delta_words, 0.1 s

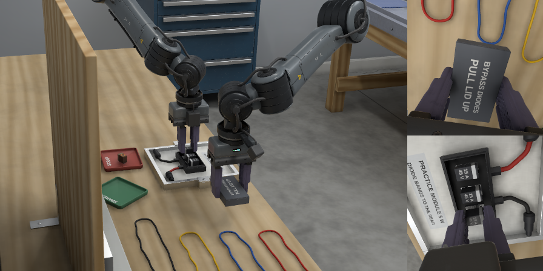R -14 771 1538, 0 100 0, -94 0 -33, 23. L 84 725 1246, 0 100 0, -95 0 -32, 53. Base. Camera 818, 2 43 90, 100 -4 0

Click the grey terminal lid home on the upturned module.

R down 3 close 23 L right 0 close 10 B500500500
